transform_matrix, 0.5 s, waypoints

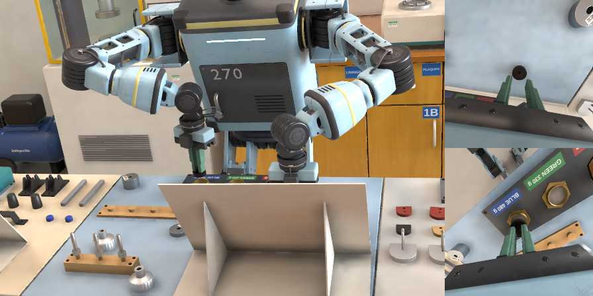R 328 -100 79, 0 -1 -100, 39 92 -2, 12. L 532 213 67, 0 0 -100, -1 100 0, 28. Base. Camera 1873 501 862, -87 -29 -41, -27 96 -12
right matrix: -0.922 0.386 -0.004 0.328 0.386 0.922 -0.015 -0.100 -0.002 -0.015 -1.000 0.079; gripper: 0.012
left matrix: -1.000 -0.012 0.004 0.532 -0.012 1.000 -0.001 0.213 -0.004 -0.001 -1.000 0.067; gripper: 0.028
base: 0.000 0.000 0.000

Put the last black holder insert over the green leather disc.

right matrix: -0.923 0.386 -0.005 0.328 0.386 0.923 -0.014 -0.101 -0.001 -0.015 -1.000 0.044; gripper: 0.000
left matrix: -1.000 -0.012 0.003 0.531 -0.012 1.000 -0.001 0.214 -0.003 -0.001 -1.000 0.028
